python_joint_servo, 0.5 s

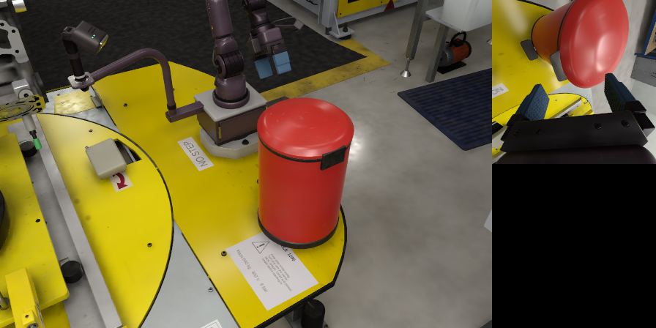R joints 0 -25 -4 121 1 50 85, 300 -21 445, 56 0 -83, 83 0 56, 94. Camera 1218 -625 1088, -65 36 -67, 50 87 -2
arm.servo_j([0.003, -0.436, -0.070, 2.109, 0.018, 0.881, 1.488])
arm.gripper.move(0.094)

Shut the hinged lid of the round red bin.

arm.servo_j([0.005, -0.424, -0.066, 2.065, 0.015, 0.945, 1.491])
